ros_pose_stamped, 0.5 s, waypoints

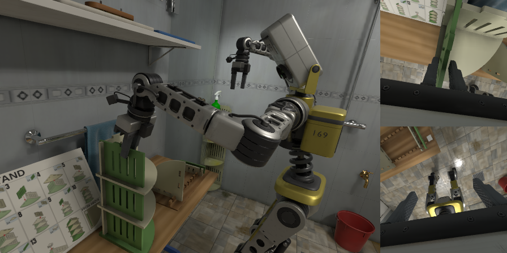R 348 -77 520, 0 0 -100, 0 -100 0, 110. L 354 594 349, 30 6 -95, 20 -98 0, 21. Base. Camera -108 928 602, 57 -77 -28, -79 -61 8
right_pose: {position: {x: 0.3482, y: -0.0772, z: 0.5204}, orientation: {x: -1.000, y: 0.000, z: 0.000, w: 0.000}}
right_gripper: {position: 0.1100}
left_pose: {position: {x: 0.3536, y: 0.5940, z: 0.3487}, orientation: {x: -0.982, y: -0.102, z: -0.156, w: 0.015}}
left_gripper: {position: 0.0215}
base: {forward: 0.0000, left: 0.0000, turn_left: 0.000}

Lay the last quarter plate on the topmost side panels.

right_pose: {position: {x: 0.3482, y: -0.0773, z: 0.5206}, orientation: {x: -1.000, y: 0.000, z: 0.000, w: 0.000}}
left_pose: {position: {x: 0.3491, y: 0.5223, z: 0.4174}, orientation: {x: -0.979, y: -0.097, z: -0.177, w: -0.026}}
